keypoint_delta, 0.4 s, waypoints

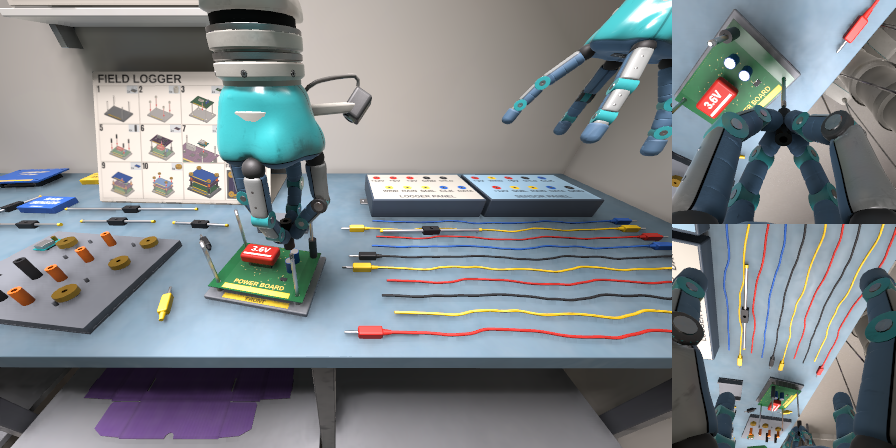R 303 61 302, -18 98 -4, -54 -13 -83, 126, tips 0 -73 123, 72 0 123, 0 72 123, -72 0 123. L -52 134 190, 0 100 0, 98 0 -21, 6, tips 0 10 123, 10 0 123, 0 -9 124, -9 0 123. Base. Head 0 34. Camera 267, 0 57 82, 100 0 0

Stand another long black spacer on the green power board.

R500500500i500500500r500500500 L500518500494500502506500499t500491495i487500493m500514492r514500492 B500500500
